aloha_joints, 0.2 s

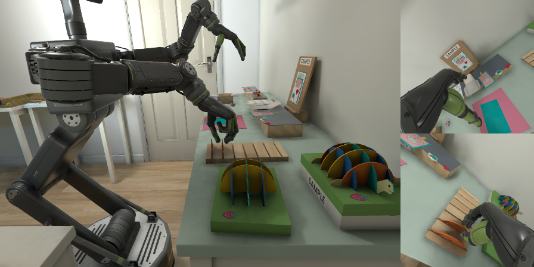R joints 85 53 -92 108 -128 66 -116, 533 -215 61, 0 0 -100, 100 1 0, 10, tips 15 34 124, 24 59 125, 6 59 125, -10 40 66, -21 39 59. L joints 91 28 -57 88 57 -101 47, 575 134 286, 0 0 -100, -100 0 0, 96, tips 15 12 123, 21 -106 124, 4 -106 125, -13 -107 122, -28 -104 102. Torso joints 349. Camera 525 -885 312, -8 94 -33, 100 7 -7
[1.583, 0.481, -0.993, 1.531, 0.997, -1.762, 0.828, 1.00, 0.015, 0.012, 0.123, 0.021, -0.106, 0.124, 0.004, -0.106, 0.125, -0.013, -0.107, 0.122, -0.028, -0.104, 0.102, 1.479, 0.921, -1.612, 1.892, -2.236, 1.150, -2.024, 0.11, 0.015, 0.034, 0.124, 0.024, 0.059, 0.125, 0.006, 0.059, 0.125, -0.010, 0.040, 0.066, -0.021, 0.039, 0.059, 0.349]

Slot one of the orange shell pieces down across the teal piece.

[1.584, 0.481, -0.993, 1.531, 0.997, -1.763, 0.828, 1.00, 0.015, 0.012, 0.123, 0.021, -0.106, 0.124, 0.004, -0.106, 0.125, -0.013, -0.107, 0.122, -0.028, -0.104, 0.102, 1.468, 0.919, -1.632, 1.886, -2.258, 1.129, -2.009, 0.11, 0.015, 0.034, 0.124, 0.024, 0.060, 0.125, 0.006, 0.059, 0.125, -0.010, 0.040, 0.066, -0.021, 0.039, 0.059, 0.348]
